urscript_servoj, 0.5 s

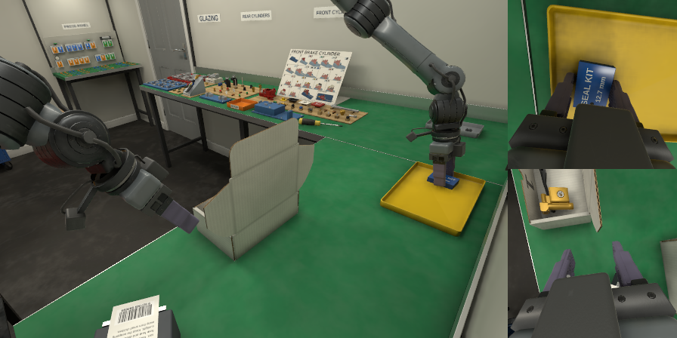R joints 15 80 -70 124 -26 -11 18, 236 -250 187, 11 50 -86, 99 -3 11, 60. L joints 35 36 -51 32 -42 -13 55, 509 478 20, 22 -2 -97, -10 -100 0, 55. Torso joints 669. Base. Camera 611 -412 498, -63 59 -50, 71 70 -6
servoj([0.2674, 1.3924, -1.2276, 2.1603, -0.4563, -0.1866, 0.3208]) # right
rq_move(93) # right
servoj([0.6106, 0.6286, -0.8869, 0.5604, -0.7253, -0.2270, 0.9620]) # left
rq_move(106) # left
set_torso([0.669])
set_base([0.000, 0.000, 0.0000])

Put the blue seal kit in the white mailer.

rq_move(128) # left
